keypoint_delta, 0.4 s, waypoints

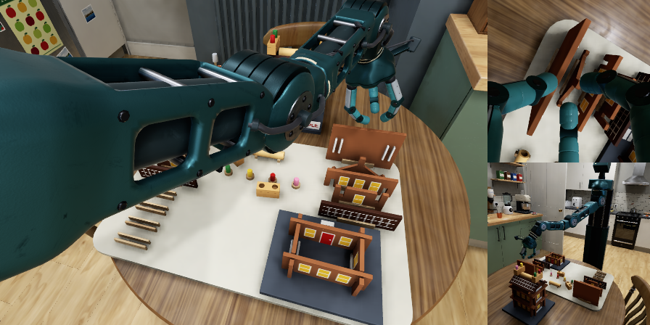R 269 405 505, 33 94 -9, -29 0 -96, 26, tips 0 -21 153, 18 10 152, -18 11 152. Base. Camera 588, -4 74 68, 100 5 0

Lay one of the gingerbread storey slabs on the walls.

R500514500502500505499500496t500500500i500500500m500500500 B500500500
